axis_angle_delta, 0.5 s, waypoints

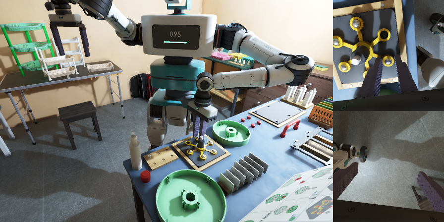R 183 -487 341, 0 0 -100, 0 -100 0, 128. L 306 141 32, 0 0 -100, -73 -69 0, 28. Base. Camera 927 127 517, -85 -18 -50, -21 98 0

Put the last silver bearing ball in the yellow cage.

right position: 0.0 0.0 0.0; rotation: 0.69 0.72 -0.03 0.1
left position: 0.4 -0.5 1.7; rotation: -0.47 -0.84 -0.27 0.3
base: 0.0 0.0 0.0
